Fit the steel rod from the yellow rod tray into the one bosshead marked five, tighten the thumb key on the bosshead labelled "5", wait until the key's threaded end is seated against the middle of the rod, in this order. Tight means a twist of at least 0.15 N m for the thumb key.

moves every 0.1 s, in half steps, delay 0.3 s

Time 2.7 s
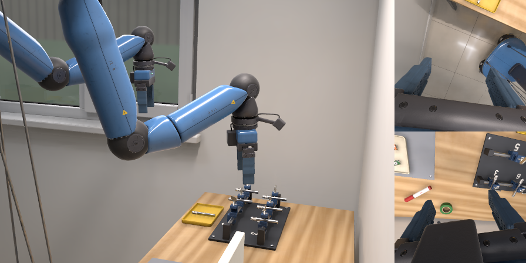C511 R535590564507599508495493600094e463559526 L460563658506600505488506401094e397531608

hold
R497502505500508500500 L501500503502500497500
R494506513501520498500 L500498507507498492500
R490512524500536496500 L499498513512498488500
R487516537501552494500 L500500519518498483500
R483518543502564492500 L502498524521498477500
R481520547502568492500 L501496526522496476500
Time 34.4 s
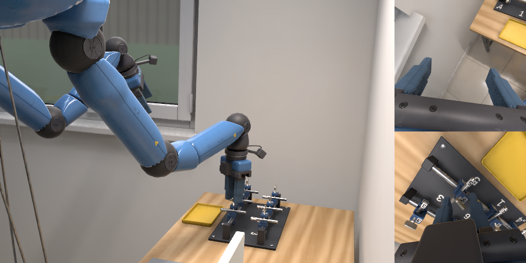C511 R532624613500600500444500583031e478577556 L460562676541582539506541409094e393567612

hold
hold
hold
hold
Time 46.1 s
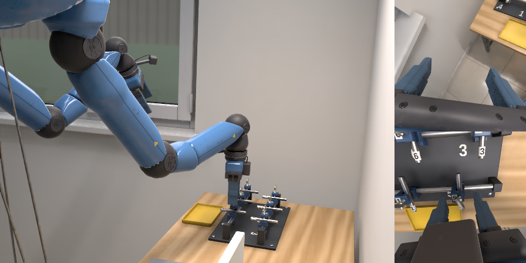C511 R532625613500600500482500402045e477578555 L460562676542582539506541409094e393567612

R492440490511500490500
R484438483517500484500
R480444479521500480500
R480450479522500478500
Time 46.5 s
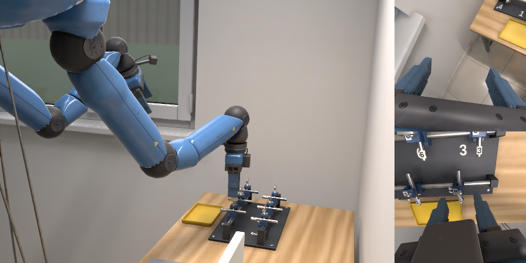C511 R532617613502600503482503402045e477578555 L460562676541582539506541409094e393567612

R482454480521500480500
R484462483518500483500
R488472488513500487500
R492482493509500494500
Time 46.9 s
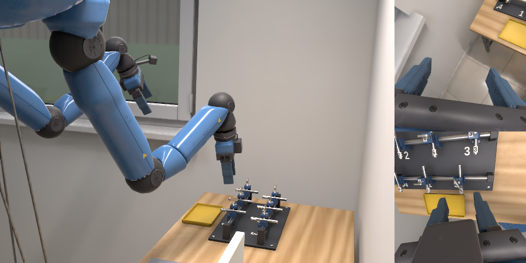C511 R528605608518597519484522404045e470585547 L460562676542582539506541409094e393567612

R497494498504500498500
hold
R500500500
hold
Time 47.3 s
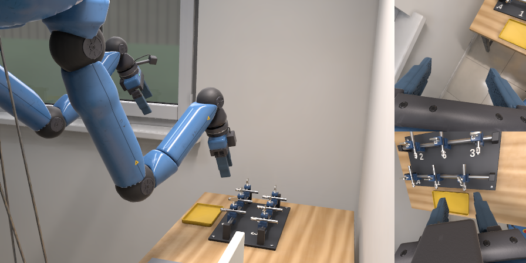C511 R525599606525593528486532406045e465589542 L460562676542582539506541409094e393567612

hold
hold
hold
hold
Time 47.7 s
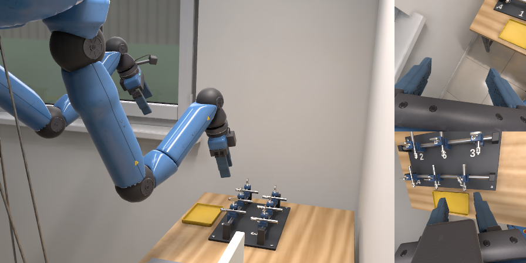C511 R525599606526593527486532406045e465589542 L460562676541582539506541409094e393567612

hold
hold
hold
hold
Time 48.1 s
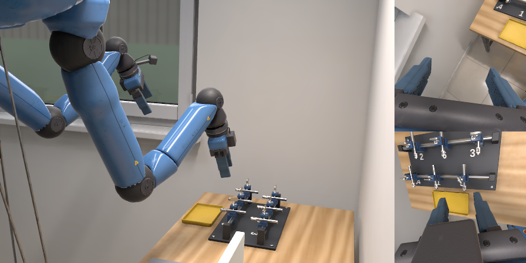C511 R525599606526593527486532406045e465589542 L460562676542582539506541409094e393567612

hold
hold
hold
hold
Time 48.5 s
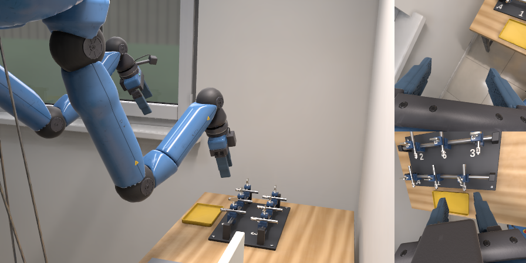C511 R525599606526593527486532406045e465589542 L460562676542582539506541409094e393567612

hold
hold
hold
hold
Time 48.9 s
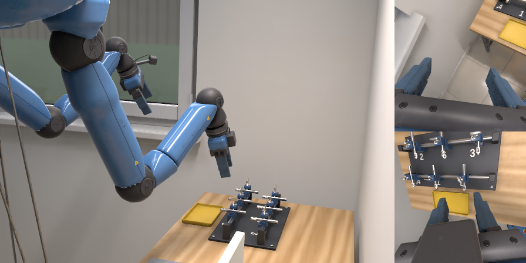C511 R525599606526593527486532406045e465589542 L460562676542582539506541409094e393567612

done
